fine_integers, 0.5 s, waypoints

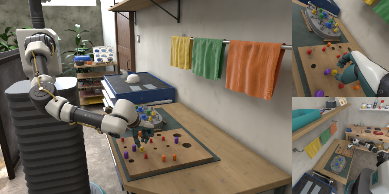R 417 -507 63, 5 4 -100, 78 63 7, 23, tips 15 28 125, 24 65 126, 7 66 126, -9 40 65, -21 39 59. Base. Camera 234 -1315 535, 24 92 -31, 97 -25 -2
41719,-50737,6326,13445,28081,953,2285,1459,2755,12488,2392,6484,12551,687,6596,12596,-949,3969,6545,-2127,3910,5937,0,0,0

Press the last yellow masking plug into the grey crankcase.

41726,-50758,3711,13335,28144,971,1135,1459,3455,12488,2392,5984,12551,587,5896,12596,-950,3969,6549,-2108,3913,5948,6,2,0
